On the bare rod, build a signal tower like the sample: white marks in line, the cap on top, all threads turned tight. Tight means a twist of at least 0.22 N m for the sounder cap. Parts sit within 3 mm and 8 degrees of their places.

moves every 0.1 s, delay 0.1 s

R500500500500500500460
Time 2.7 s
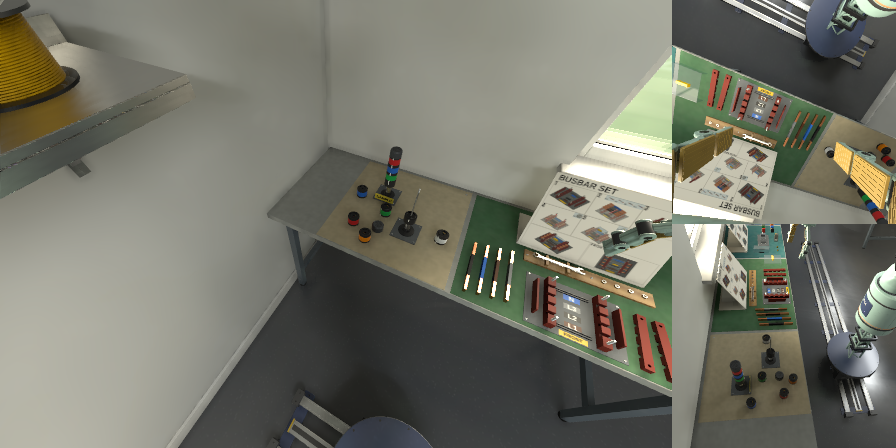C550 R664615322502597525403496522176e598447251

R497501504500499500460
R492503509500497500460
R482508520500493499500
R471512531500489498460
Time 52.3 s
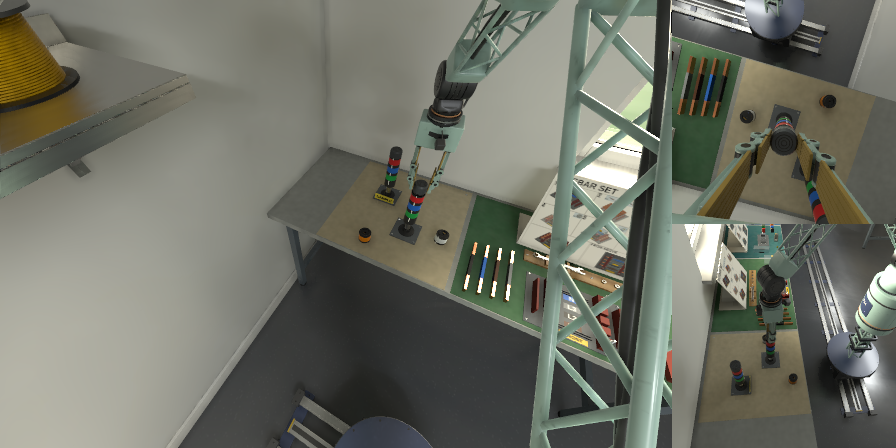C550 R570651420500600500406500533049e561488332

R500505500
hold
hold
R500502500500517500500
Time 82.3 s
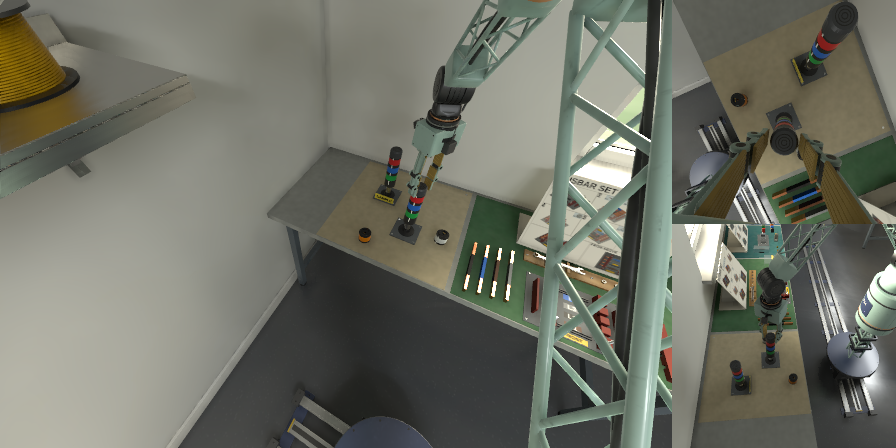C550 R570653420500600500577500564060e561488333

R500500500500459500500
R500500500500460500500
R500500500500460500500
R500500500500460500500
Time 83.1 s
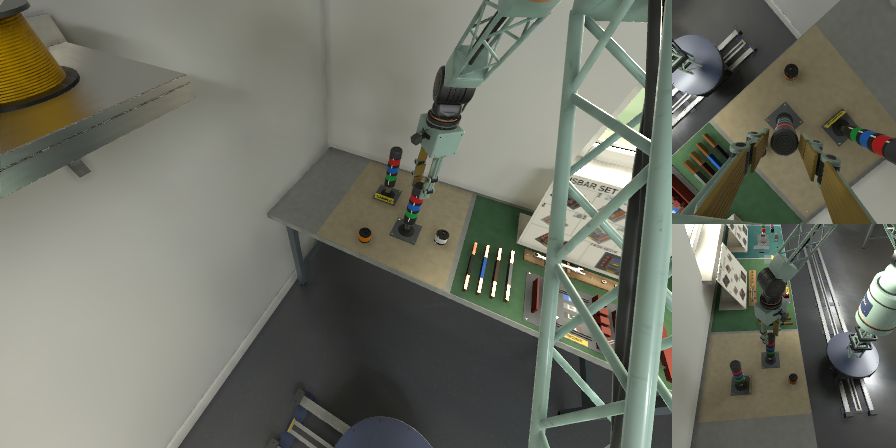C550 R570653420500600500464500593060e561488333

hold
hold
hold
hold
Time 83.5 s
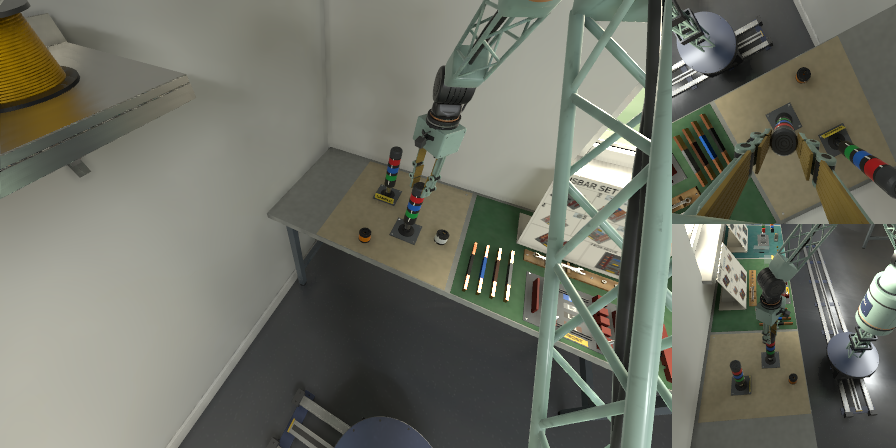C550 R570653420500600500454500589049e561488333

R500500500500500500494
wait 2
R500500499500517500500
R500500499500534500500
R500500499500540500500
R500500499500539500500
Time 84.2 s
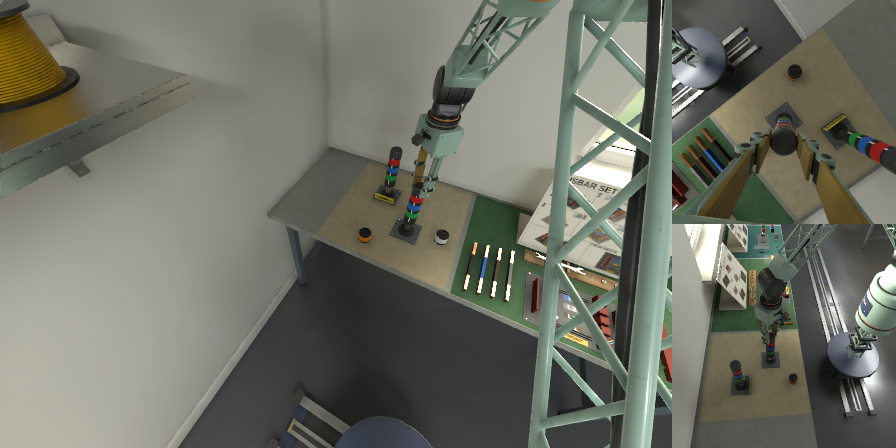C550 R570653420500600500485500599049e561488333

R500500499500539500500
R500500499500540500500
R500500499500540500500
R500500499500540500500
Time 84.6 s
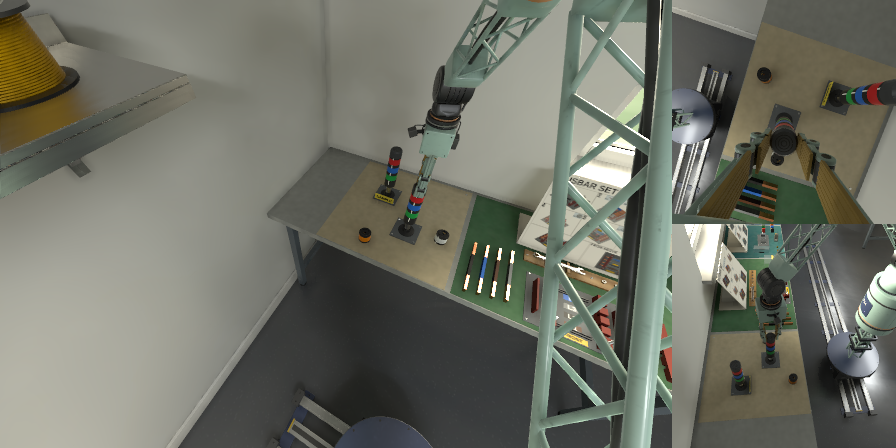C550 R570653420500600500544500590049e561489333

R500500499500540500500
R500500499500540500500
R500500499500539500500
R500500499500530500500
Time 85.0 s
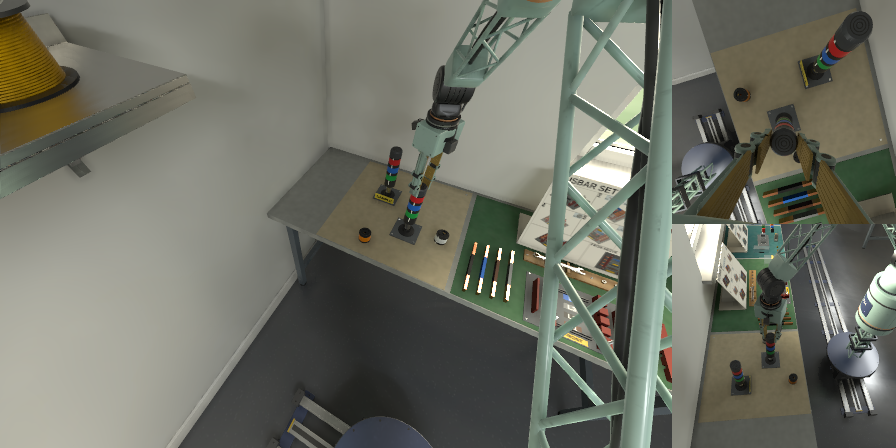C550 R570653420500600500587500549049e561489333

R500500499500520500500
R500500499500515500500
R500500499500514500500
R500500499500514500500
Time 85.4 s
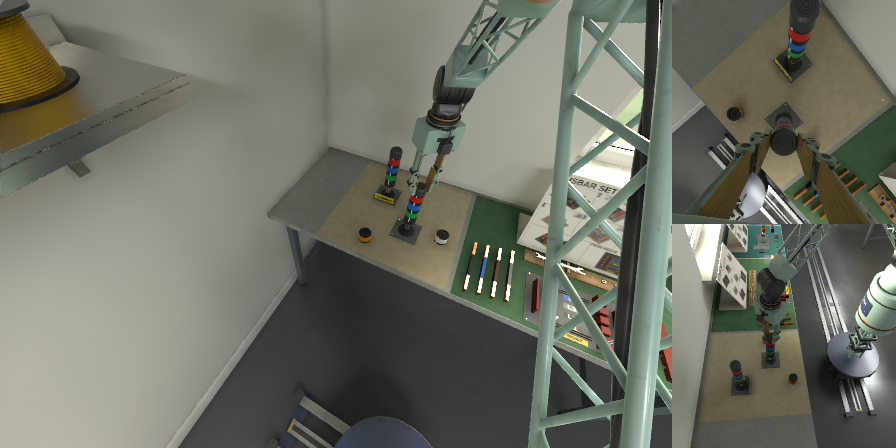C550 R570653420500600500598500520049e561489333

R500500499500513500500
R500500499500513500500
R500500499500514500500
R500500499500520500500
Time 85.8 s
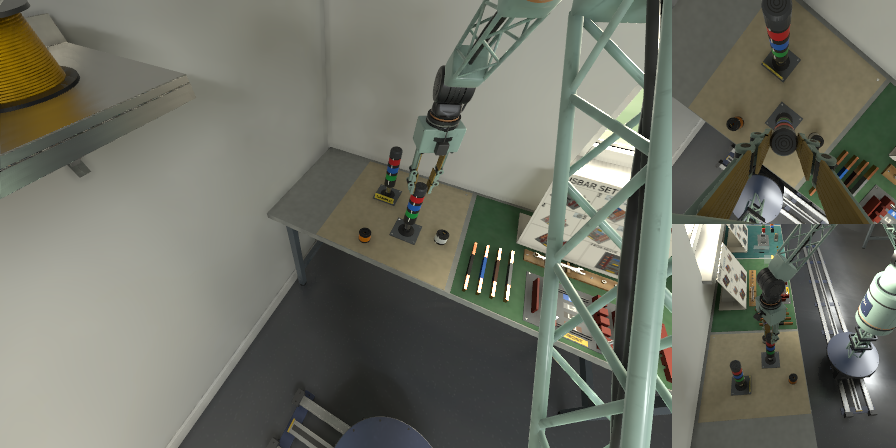C550 R570653420500600500600500497049e562489333

R500500499500530500500
R500500499500537500500
R500500499500539500500
R500500499500540500500
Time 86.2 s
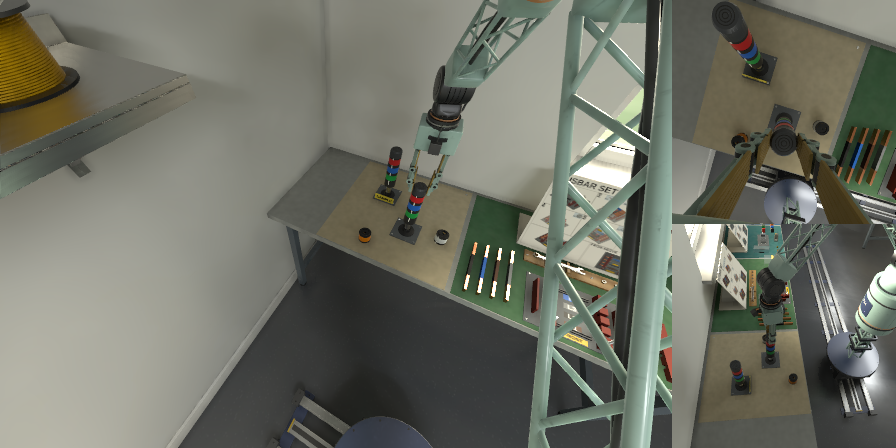C550 R570653420500600500589500455049e562489333

R500500499500540500500
R500500499500540500500
R500500499500540500500
R500500499500540500500
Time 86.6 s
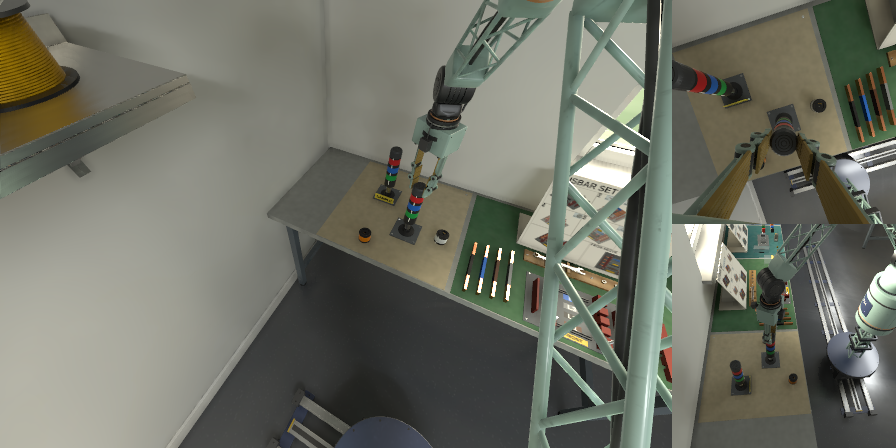C550 R570653420500600500548500412049e562489333

R500500499500540500500
R500500499500540500500
R500500499500534500500
R500500499500521500500
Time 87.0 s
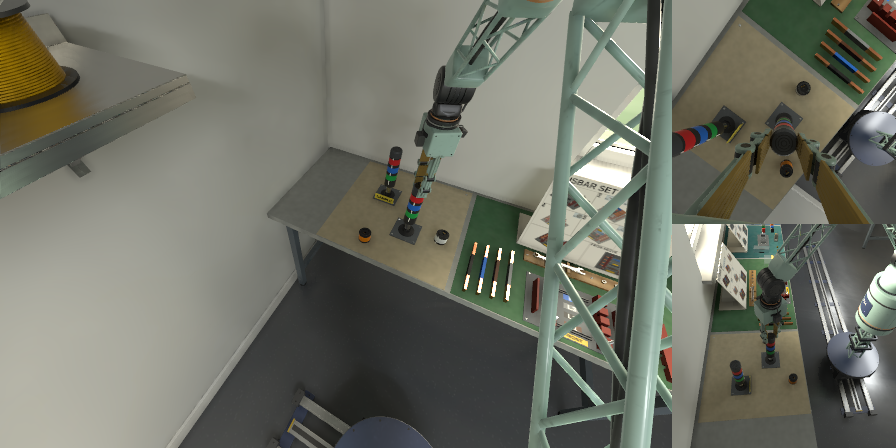C550 R570653420500600500490500401049e562489333

R500500499500511500500
R500500499500508500500
R500500499500507500500
R500500499500507500500
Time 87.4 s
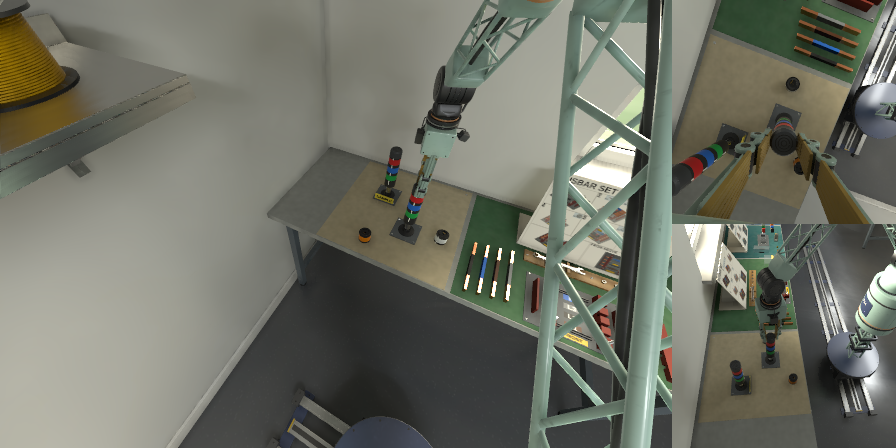C550 R570653420500600500472500404049e562489333

R500500499500509500500
R500500499500515500500
R500500499500517500500
R500500499500514500500
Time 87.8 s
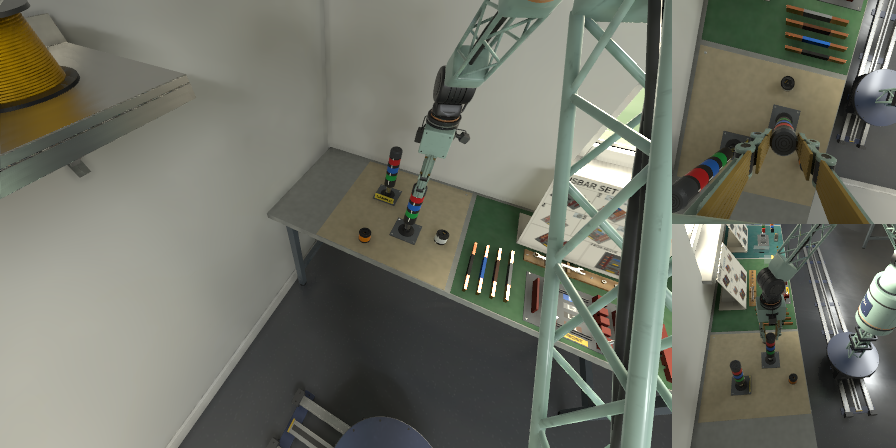C550 R570653420500600500456500410049e562489333

R500500499500510500500
R500500500500499500500
hold
hold
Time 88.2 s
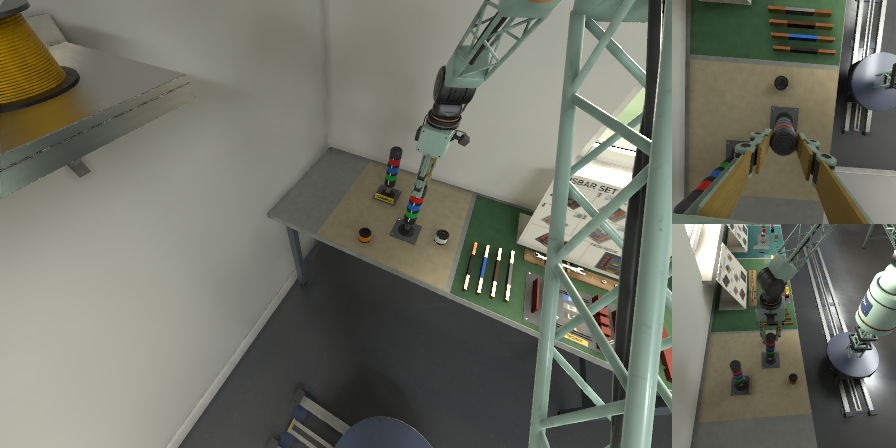C550 R570653420500600500450500413049e562489333

hold
hold
R500500500500506500500
R500500500500513500500
R500500500500512500500
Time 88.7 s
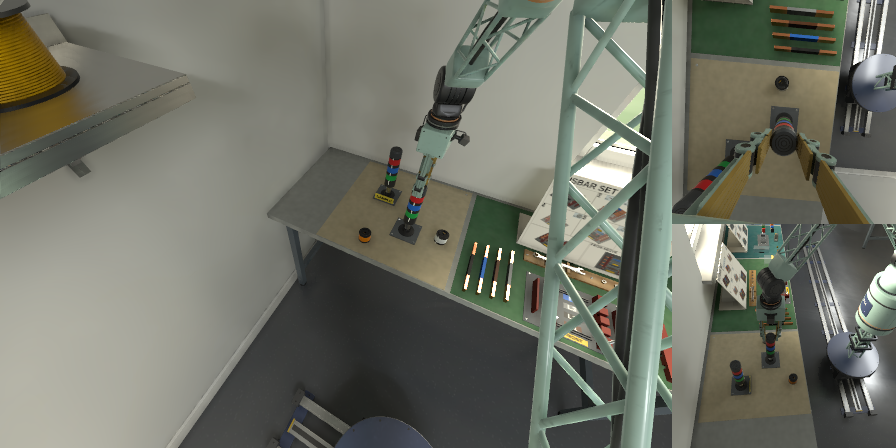C550 R570653420500600500443500418049e562489333

hold
hold
R500500500500503500524
hold
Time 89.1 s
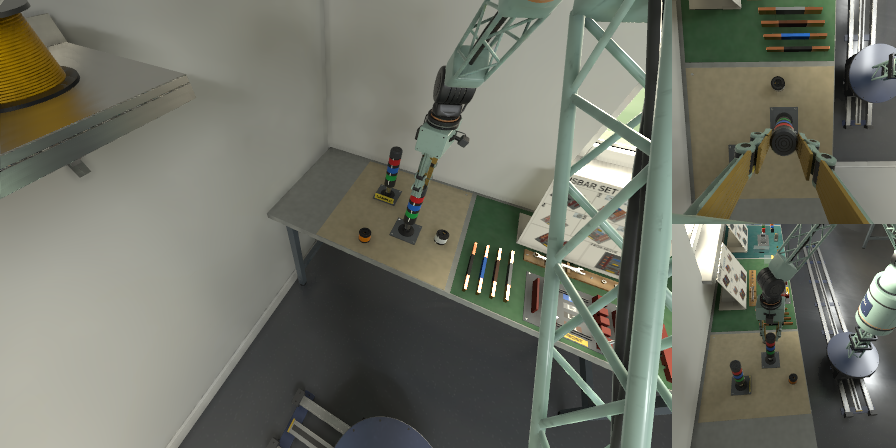C550 R570653420500600500441500419049e562489333

hold
hold
hold
hold
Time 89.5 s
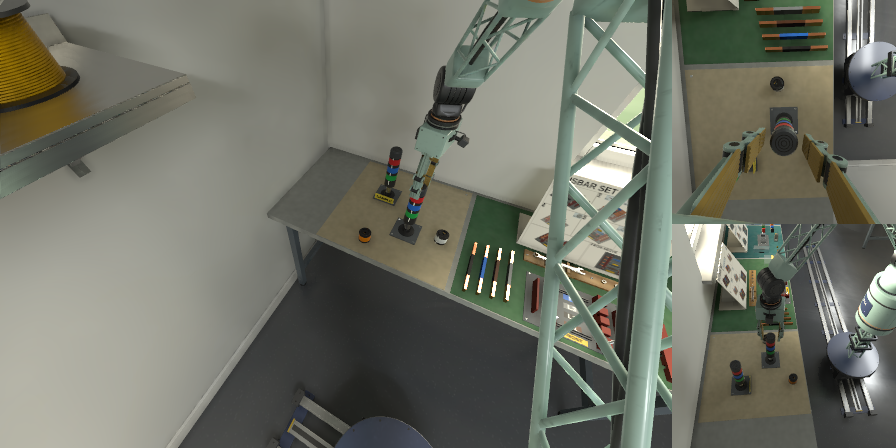C550 R570653420500600500439500421073e562489333

R500499500
R500494500
R500486499
R500472497
R499461493
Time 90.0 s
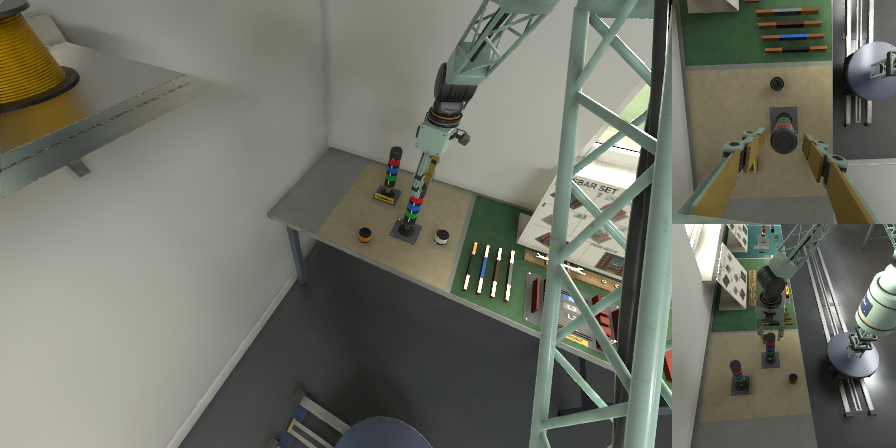C550 R570649420500600500439500421073e561485330

R498458486
R497461478
R497468469
R496475462
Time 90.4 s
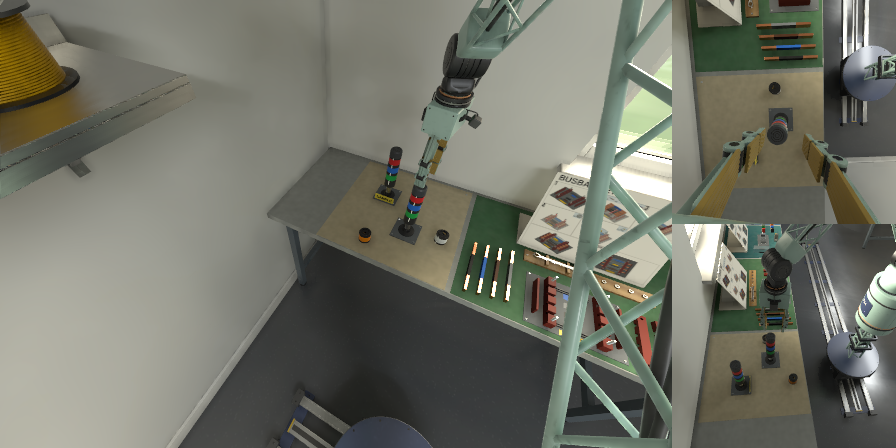C550 R569631412500600501439501421073e560472316

R496484464
R497490469
R498495478
R498498486
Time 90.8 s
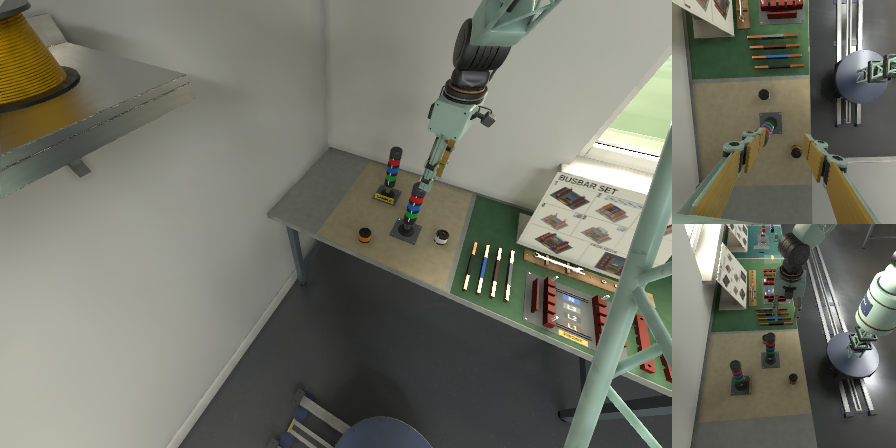C550 R568625398500600502439502421073e559464305

R499500494
hold
hold
hold
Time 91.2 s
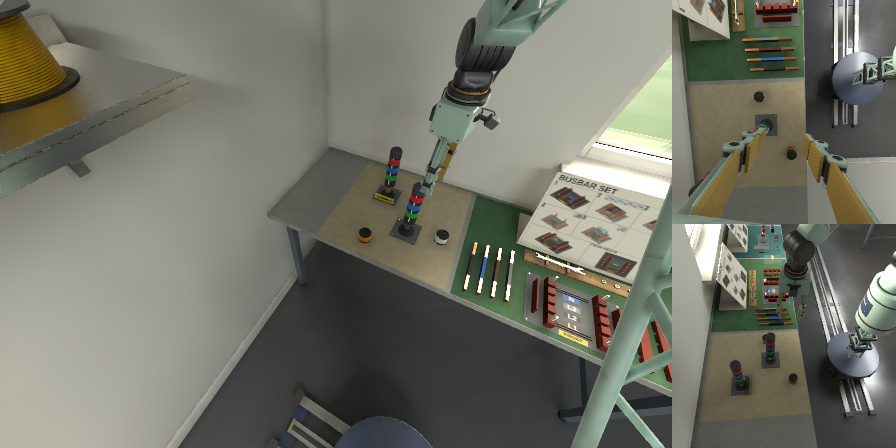C550 R568624395500600501439500421073e559464305

hold
hold
hold
hold
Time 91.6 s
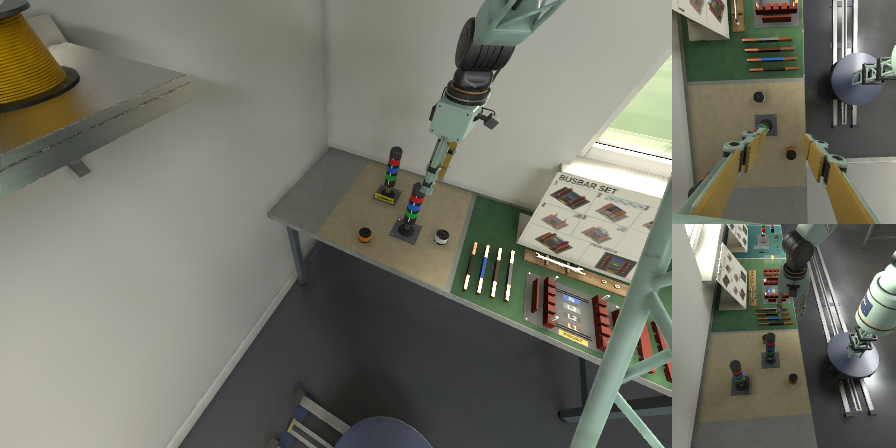C550 R568624395500600500439500421073e559464305

hold
hold
hold
hold
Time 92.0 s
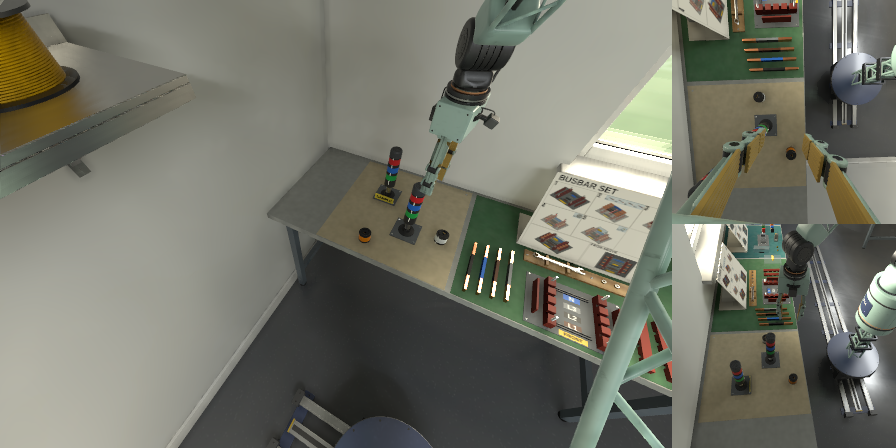C550 R568624395500600500439500421073e559464305

hold
hold
hold
hold
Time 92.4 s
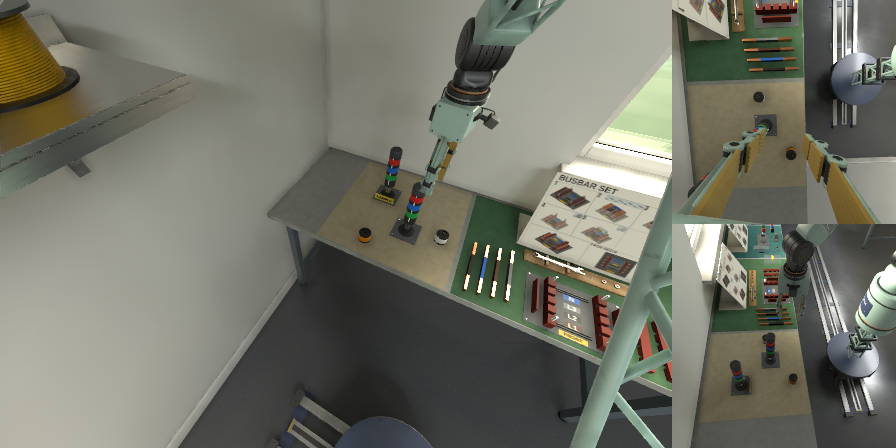C550 R568624395500600500439500421073e559464305

done
